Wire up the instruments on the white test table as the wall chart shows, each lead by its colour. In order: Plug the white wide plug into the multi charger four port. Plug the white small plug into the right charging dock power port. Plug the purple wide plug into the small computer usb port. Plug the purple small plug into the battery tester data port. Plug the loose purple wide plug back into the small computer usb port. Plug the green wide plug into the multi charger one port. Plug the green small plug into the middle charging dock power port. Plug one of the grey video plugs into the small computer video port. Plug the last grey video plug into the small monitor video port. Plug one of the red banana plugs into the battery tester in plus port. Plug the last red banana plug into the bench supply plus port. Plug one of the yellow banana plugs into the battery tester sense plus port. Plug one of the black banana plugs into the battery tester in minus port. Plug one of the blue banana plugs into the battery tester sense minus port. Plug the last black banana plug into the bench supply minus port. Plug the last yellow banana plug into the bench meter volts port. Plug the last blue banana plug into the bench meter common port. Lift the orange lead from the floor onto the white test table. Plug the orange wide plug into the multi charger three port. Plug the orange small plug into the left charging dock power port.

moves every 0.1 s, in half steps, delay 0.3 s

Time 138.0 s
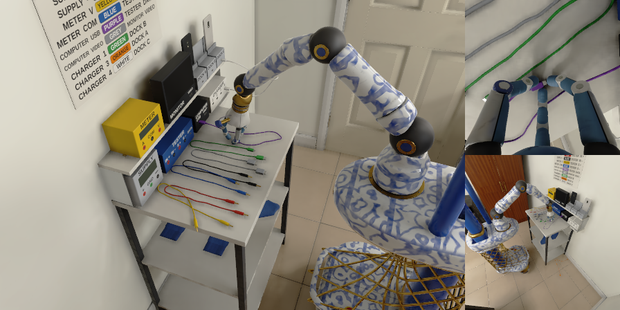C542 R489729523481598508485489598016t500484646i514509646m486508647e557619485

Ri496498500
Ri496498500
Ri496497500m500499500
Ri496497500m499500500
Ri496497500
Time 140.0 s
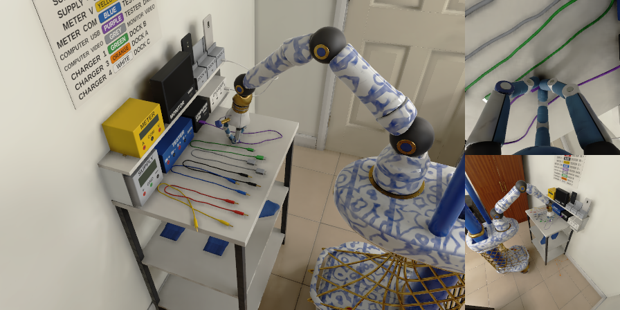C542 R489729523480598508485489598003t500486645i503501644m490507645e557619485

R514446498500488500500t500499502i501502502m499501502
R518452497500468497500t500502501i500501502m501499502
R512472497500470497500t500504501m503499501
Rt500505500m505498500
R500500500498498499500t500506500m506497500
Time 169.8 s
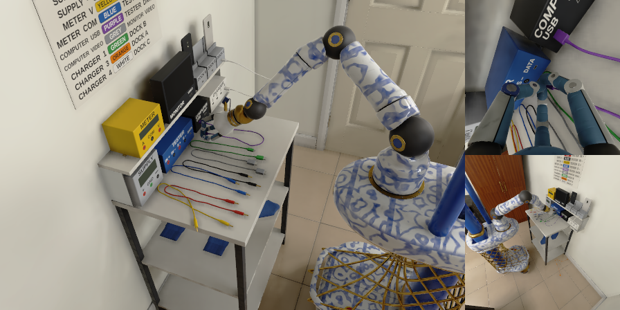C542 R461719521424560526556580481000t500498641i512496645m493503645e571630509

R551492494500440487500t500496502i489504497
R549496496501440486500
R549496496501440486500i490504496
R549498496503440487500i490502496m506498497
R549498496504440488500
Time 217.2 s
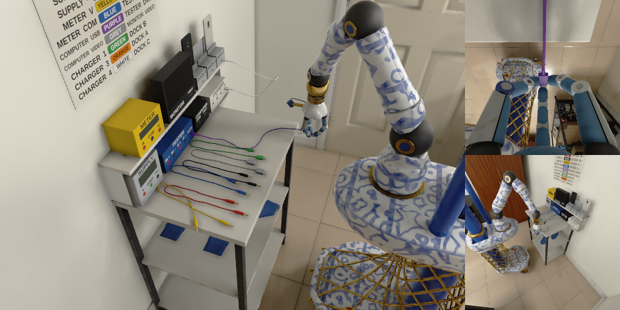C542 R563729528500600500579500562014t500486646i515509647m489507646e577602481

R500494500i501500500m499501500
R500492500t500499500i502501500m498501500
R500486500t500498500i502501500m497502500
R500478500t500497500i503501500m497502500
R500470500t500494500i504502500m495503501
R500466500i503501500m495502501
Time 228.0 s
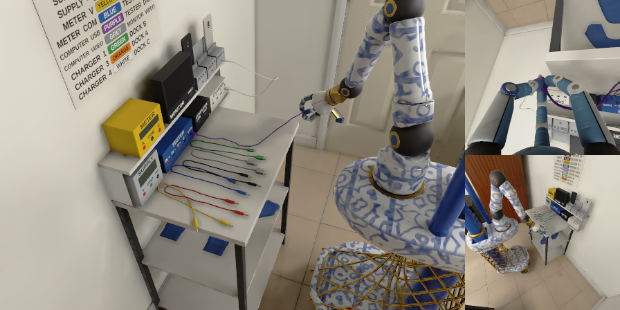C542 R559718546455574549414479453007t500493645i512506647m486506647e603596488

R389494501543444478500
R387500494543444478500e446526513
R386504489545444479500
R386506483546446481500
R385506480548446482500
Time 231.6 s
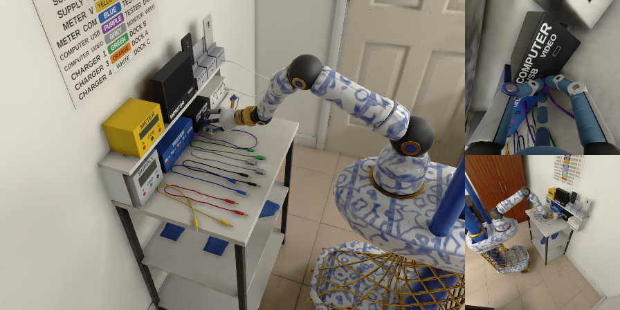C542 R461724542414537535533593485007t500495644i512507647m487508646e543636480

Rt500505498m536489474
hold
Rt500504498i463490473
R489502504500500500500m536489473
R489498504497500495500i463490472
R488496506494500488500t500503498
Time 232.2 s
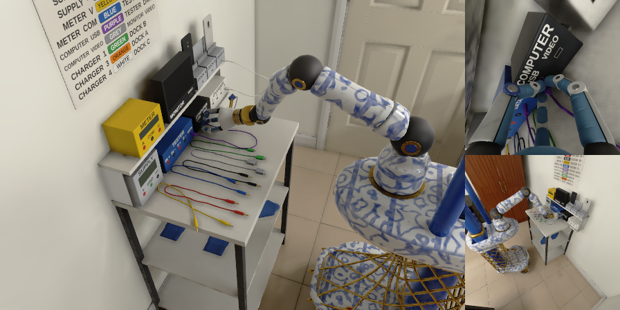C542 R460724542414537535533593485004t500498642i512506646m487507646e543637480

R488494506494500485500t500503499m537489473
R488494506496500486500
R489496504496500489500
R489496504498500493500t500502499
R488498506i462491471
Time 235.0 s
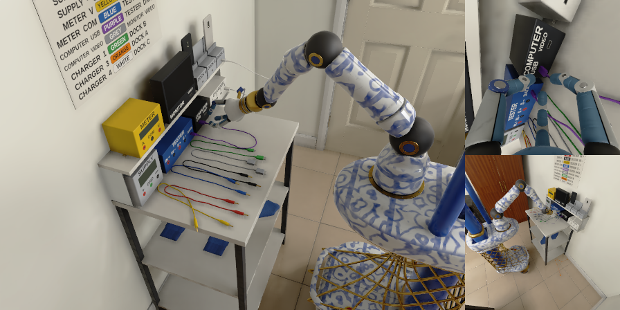C542 R471715537423556531542581459029t500478647i520511647m480511646e554620479

R538486474451554497500
R537490473454556497500
R534494471455558495500
R534494473455558495500
R532496472455558495500
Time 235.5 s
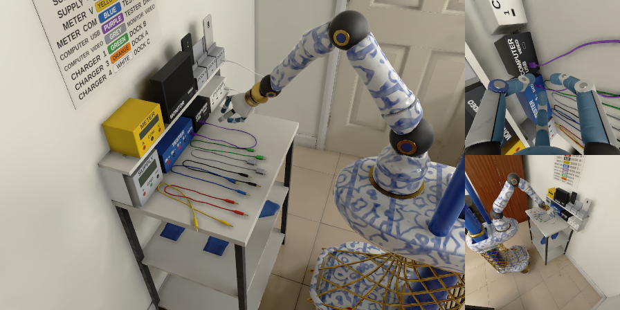C542 R483709530438572533514551415029t500477647i520511647m480511646e567606478

R534496473458560495500
R532496472460560496500
R532494472460560496500e504492483
R533494475463562496500e502494481
R534496473464564494500e500494484
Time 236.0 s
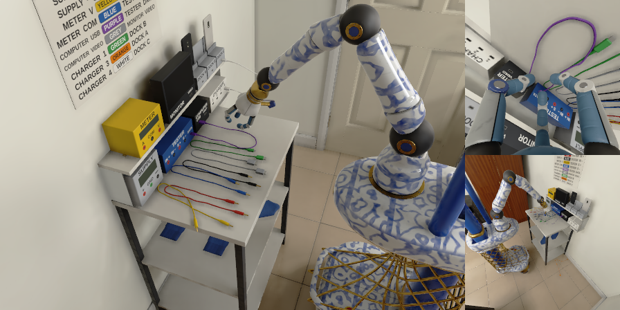C542 R492708524456585530472519406029t500477647i520511647m480511646e573602475

R534496473465564495500e498496486
R534496473468564495500e498496486
R534498473471566492500
R534498473472568490500
R535500472473568489500
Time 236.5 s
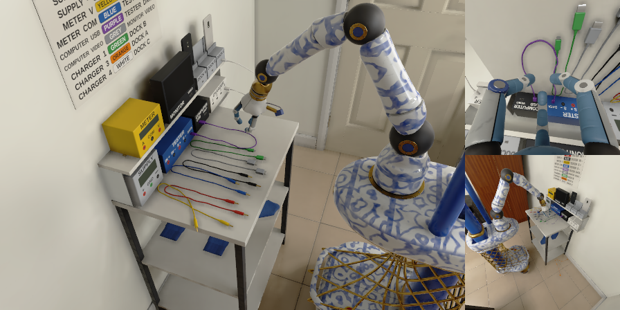C542 R502707515475595519422492438029t500477647i520511647m480511646e574599470

R535500472476568488500
R532502472480564487500
R526500477484556488500
R522500482489544488500
R516500490493530492500
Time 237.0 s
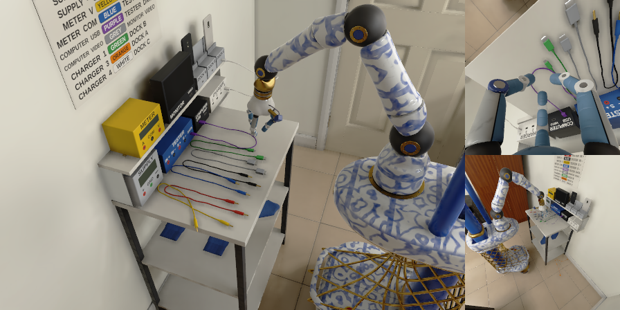C542 R512707508491599507400492497029t500477647i520511647m480511646e573599467

R509500492497518495500
hold
R502500501498502499500
hold
R500500500
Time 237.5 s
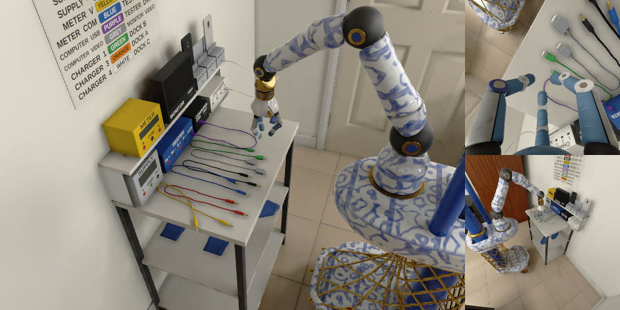C542 R517707504500600501404500527029t500477647i520511647m480511646e572599465

hold
hold
R499514492
R497532482
R494546475
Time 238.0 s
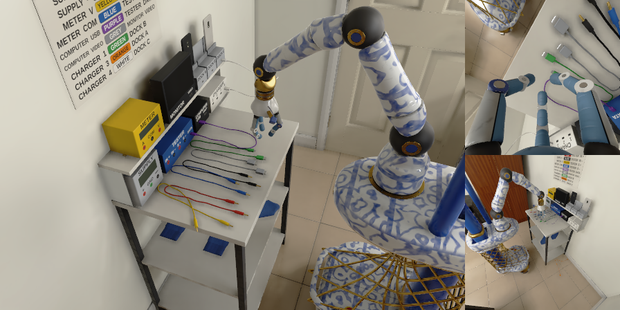C542 R517707504500600500404500527029t500477647i520511647m480511646e572599465

R496554473
R497560478
R498560483
R500552490
R499542494
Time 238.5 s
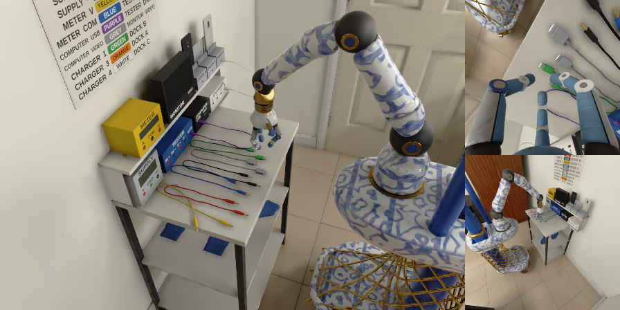C542 R516718499500600500404500527029t500477647i520511647m480511646e568602465

R500528497
R500518500
hold
hold
hold
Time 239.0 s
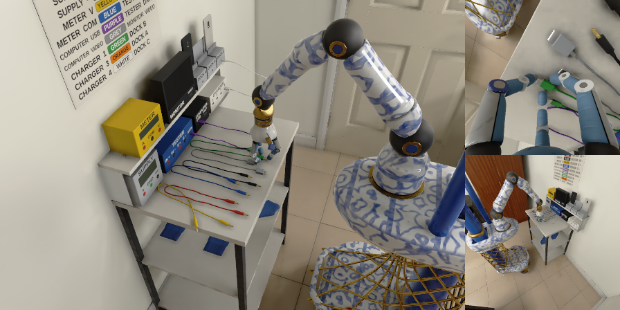C542 R515729497500600500404500527029t500477647i520511647m480511646e562607467

R500502500502502501500
hold
hold
R500502500
hold
hold
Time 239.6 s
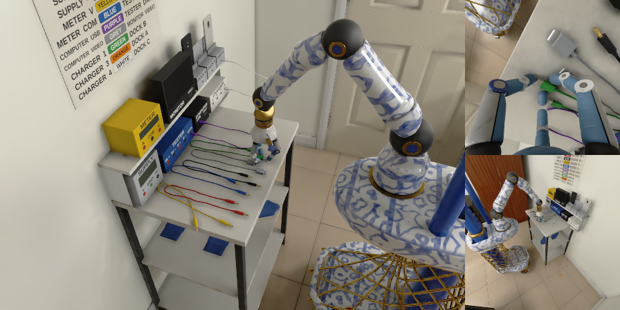C542 R515730497500600501404500528029t500477647i520511647m480511646e561607467

Rt500505500i496498500m504498500
hold
Rt500505500i495498500m504498500
Rt500505500i495498500m504498500
Rt500505500i496498500m504498500
Rt500503500i496497500m504498500
Rt500502498i496497498m504498498
R500502500t500505497i493496496m507496496
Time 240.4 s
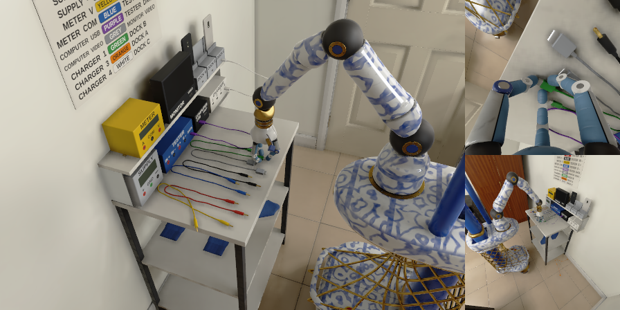C542 R515730497500600501404500528020t500483647i516509647m484509647e561607467

R500500500
R500500500
Rt500501500i493498497m507498497
Rt500501499i494498497m506498497
Rt500501500
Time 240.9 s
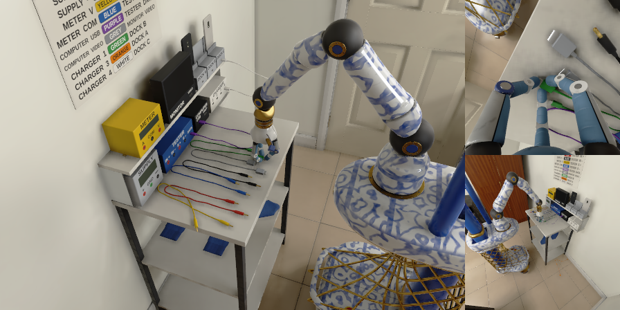C542 R515730497500600501404500528013t500487645i514507646m486507646e562607467

hold
hold
R503494500
R510486497
R530482491499502502500
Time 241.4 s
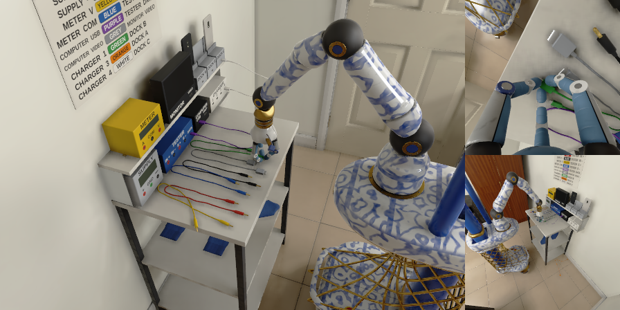C542 R515730497500600501404500528012t500489644i514506646m486506646e562607467

R551482484499504502500
R567488480498508499500
R577494474498508499500
R580502474498508499500
R580506474498508499500
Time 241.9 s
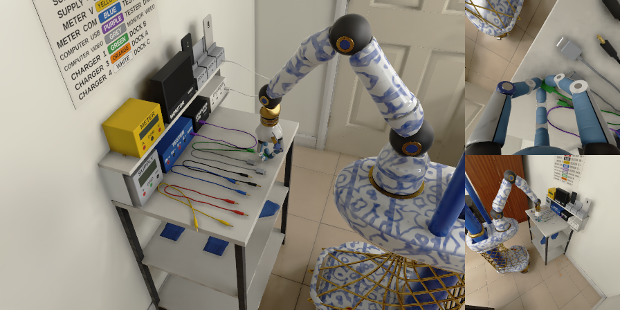C542 R521727495499600500404499529011t500489645i514506646m486506646e567603465

R571512478500508497500
R562514480
R542514485
R525510492500502500500
R511506496
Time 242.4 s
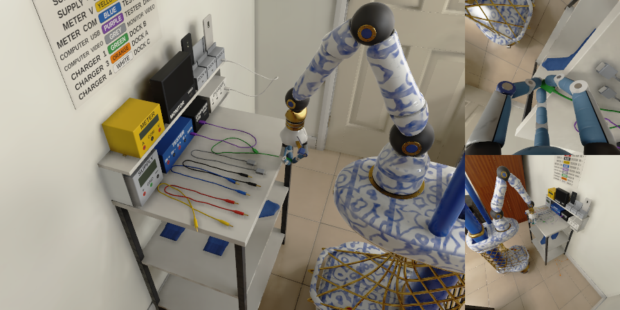C542 R541727489499600500407499536011t500489645i514506646m486506646e577596463

hold
hold
hold
Rt500499500i495499498m505499498
R497498500t500495501i499502499m501502499
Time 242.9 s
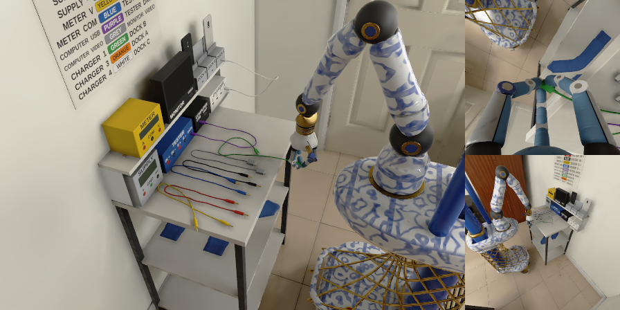C542 R548730486499600500407499538011t500489645i514506646m486506646e578595463

R497498500500500503500t500490502i504504501m496505501
R496496502t500489502i505505501m495505501
R495494503503500505500t500493501i505504501m495504501
R489494504504500508500m497502500
R486492504506500512500
R484490508506500515500
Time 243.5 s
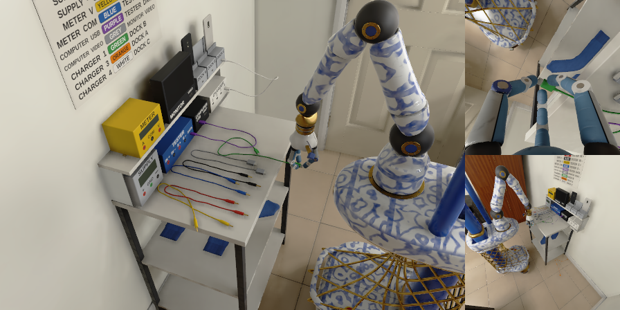C542 R547730486499600500407499538020t500482646i516508646m484509646e579595463

R484490508506500515500
R485490506506498512500
R489494504504500508500
R496496502
hold
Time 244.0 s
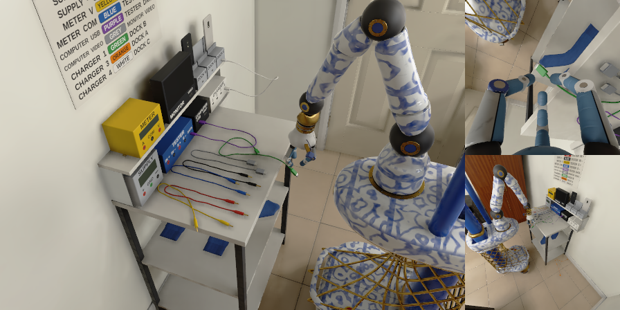C542 R543727488488599505408487537030t500477647i520512647m480512646e582594463

hold
hold
hold
R500500500
hold
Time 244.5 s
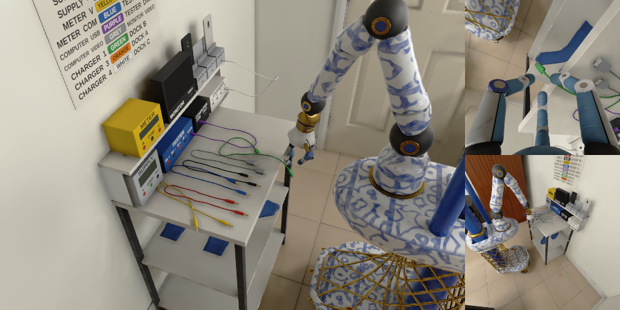C542 R542726489484599506409483537030t500477647i520512647m480512646e584593463

R500506500498498499500
R499518502
R496530505497498498500
R495538503497496498500
R495542503497496498500
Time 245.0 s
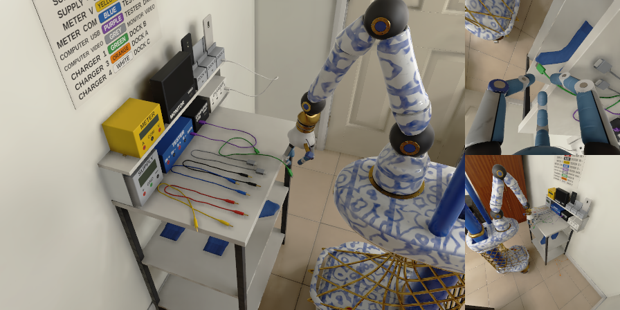C542 R542727489484599506409483537030t500477647i520512647m480512646e583593464

R495544503
R495542503498498499500
R496534502
R497526500
R497516500
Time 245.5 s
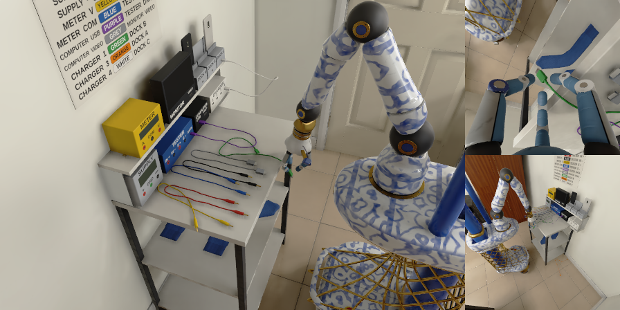C542 R541737490487599503407486535030t500477647i520512647m480512646e575599472

R499508502
hold
hold
R501500498
hold
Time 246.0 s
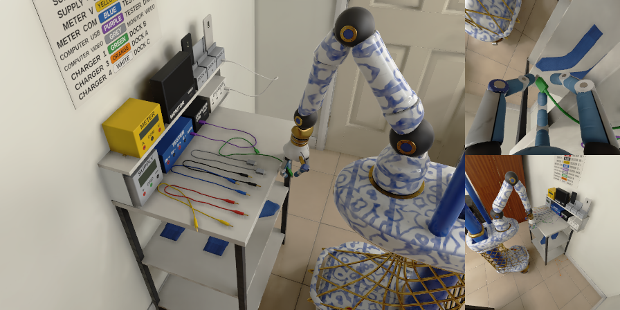C542 R540743490487599503407487534030t500477647i520512647m480512646e570604477

Rt500505500i495497500m504498500
R500498500503502502500
R500498500503504502500t500505500i495497500m504498500
Rt500505500i495497500m504498500
Rt500505500i495497500m504498500
Rt500505500i494497499m504498500
Rt500505500i499500499m500500499
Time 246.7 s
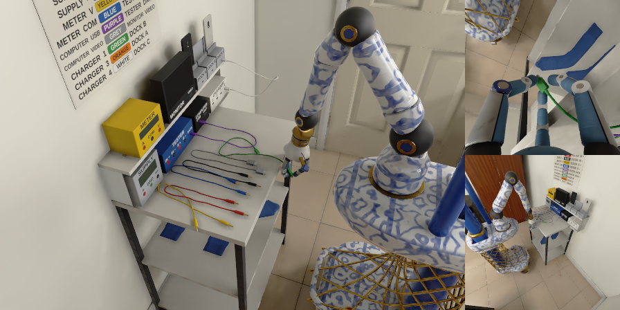C542 R540743490486599504408485535021t500482647i516509647m483510646e571603476

Rt500501499i497499498m502499499
Rt500503498i492496496m507496497
Rt500505497i490494495m510495496
Ri491495496
hold
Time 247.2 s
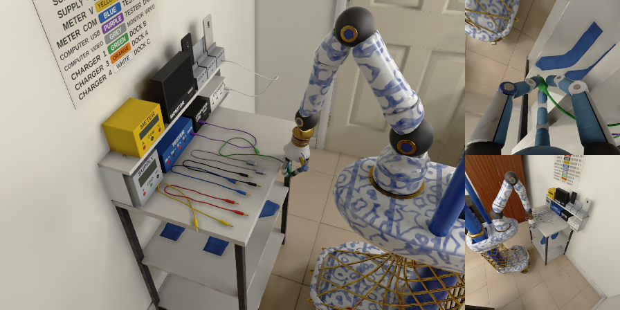C542 R540743490486599504408485536014t500488647i513508647m484509647e570603476

hold
R504492501497504498500t500506497i489495495m510496495
R510482500492508497500t500511494i483492490m517492491
R521464496482520493500t500515491i478489486m521490487
R534448496473532492500t500514492m521490487
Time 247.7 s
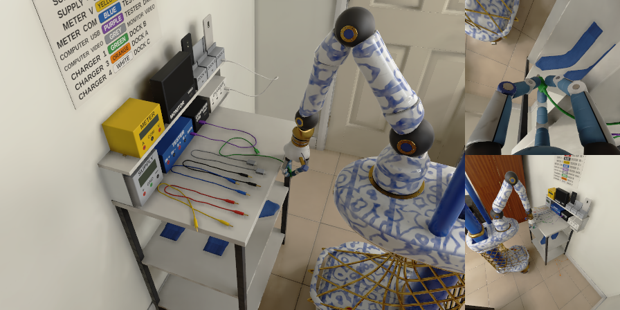C542 R540743490486599504408485536012t500488646i512506647m486508647e570603476

R539432503468546492500
R538424510465558495500i479490487
R525426520466564501500
R509430530469568506500t500512493i489494493m514489490
R489440543474570510500t500513493i491494494m513487491
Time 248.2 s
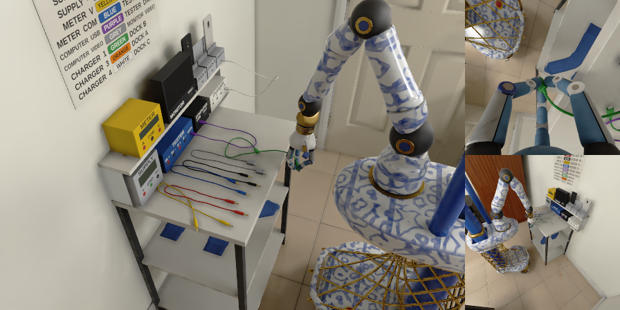C542 R546732489490599490418498557009t500490645i511505646m486507646e581597474

R474446551476572514500
R460456563476572517500e507502511
R450464573478572518500m512486491
R439476579479570519500
R431482586479570519500m512485490
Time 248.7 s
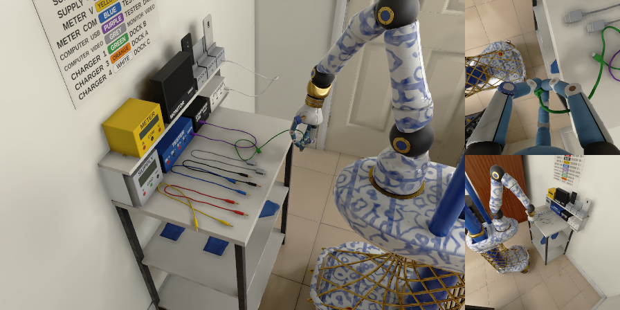C542 R547716496476594476459513590001t500491645i504503643m492508644e593592473

R425490588478570521500
R421496590477570523500i486492490m515489490
R419502592476568524500
R418504593474568526500
R415506594472568526500
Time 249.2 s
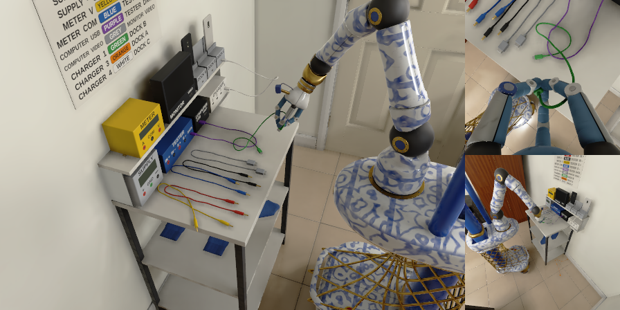C542 R529708519445582483522533592001t500491645i504502643m492507644e590596481

R416510592469566526500
R416518592468564528500
R415526591466562529500
R413538587466562529500
R414548580466560529500
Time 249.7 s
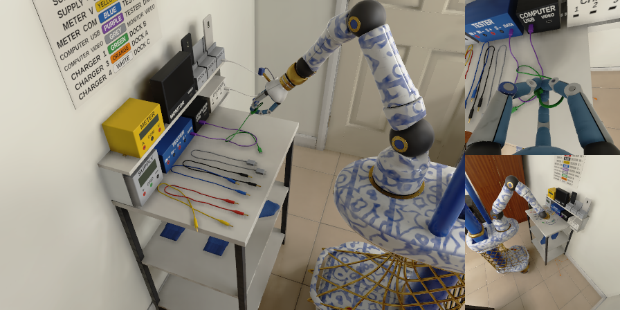C542 R506709543425566503557562554001t500491645i504502643m492508644e582607494

R422550566469552526500
R435546553474542523500
R453532534482528516500
R469520519488518511500
R485510509
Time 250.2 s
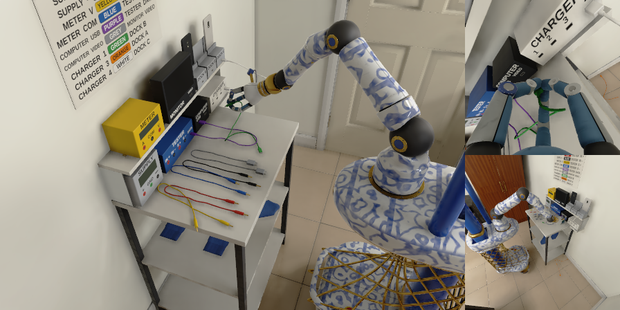C542 R484718566418552525553585500001t500491645i504502643m492508644e572626507

R496504502500504503500t500511494i489494493m512490492
Rt500509496i492496495m509491494
hold
R498500499
hold
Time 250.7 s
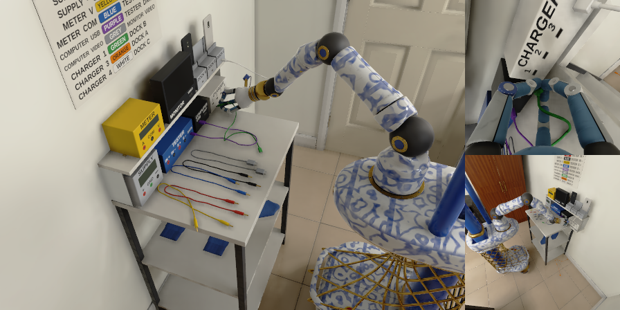C542 R477722571418547531544588484001t500491645i504502643m492508644e568635510

hold
R500500500
hold
R500500500506498502500
R500502500516496505500
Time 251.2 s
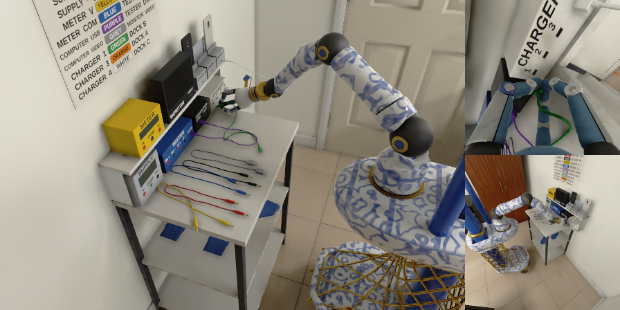C542 R477722571418547532544588484001t500490646i504502644m492508645e568635510

R500502503524496509500
R500502503527496511500t500510494i491495494m510491493
R500500503527496511500t500509495m509492494
R500502503527496511500t500511494i490494493m511490493
R499502504527496511500t500509495i492495494m509491494
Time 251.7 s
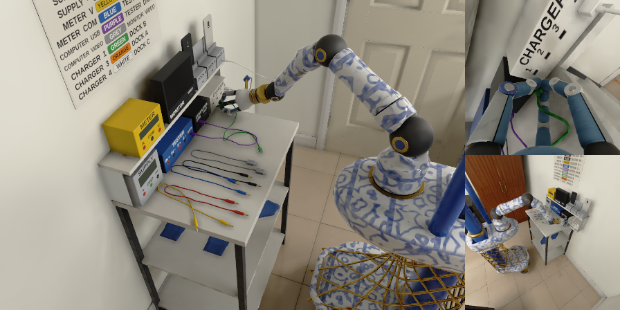C542 R477722571415541535541591494001t500490646i504502644m492508645e566636509

R500502503527496511500t500510495i491495494
R500500503527496511500t500509495
R500502503527496511500t500510494m510491493
R500502503521498509500t500509495m509492494
Rt500510495m510491494
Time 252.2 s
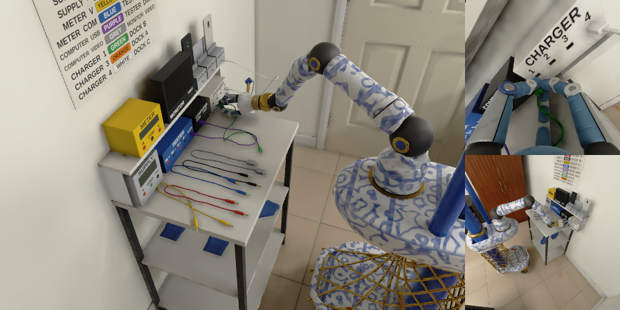C542 R477722572411523539532593517001t500490645i504502643m492508645e562642509

R500500500t500509495m509492494
Rt500510495m510491494
Rm509492494
hold
hold
